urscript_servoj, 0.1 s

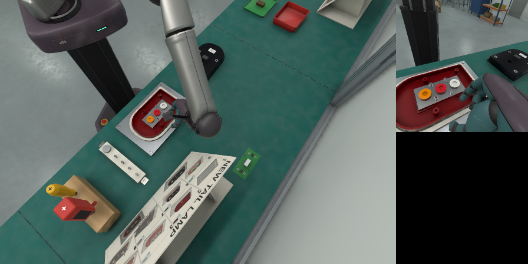R joints -47 86 -43 64 -129 -95 30, 423 175 58, -19 -43 -88, -92 39 1, 24, tips 15 19 124, 15 74 125, 6 43 74, -10 40 66, -22 39 60. Torso joints 816. Base. Camera 773 98 753, -34 18 -92, 47 88 0
servoj([-0.8176, 1.5039, -0.7482, 1.1198, -2.2528, -1.6663, 0.5280])
rq_move(190)
set_thumb([0.015, 0.019, 0.124])
set_index([0.015, 0.074, 0.125])
set_middle([0.006, 0.043, 0.074])
set_ring([-0.010, 0.040, 0.066])
set_little([-0.022, 0.039, 0.060])
set_torso([0.816])
set_base([0.000, 0.000, 0.0000])

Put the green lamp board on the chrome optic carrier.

servoj([-0.7339, 1.5008, -0.7164, 1.0510, -2.1204, -1.6727, 0.6927])
rq_move(189)
set_index([0.015, 0.075, 0.125])
set_little([-0.021, 0.039, 0.060])
